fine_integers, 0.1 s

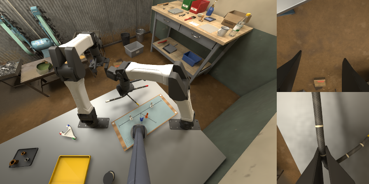R 274 59 80, 12 9 -99, -83 -54 -15, 11. L 398 293 110, -2 1 -100, 0 100 1, 75. Camera -91 1 631, 54 1 -84, 2 -100 0
27367,5874,8008,-26420,14365,-946,1051,39800,29273,10993,27,-31238,-82,7500

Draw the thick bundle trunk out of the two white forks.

28433,6896,4922,-26552,14337,-992,50,39799,29265,10993,23,-31238,-82,7500
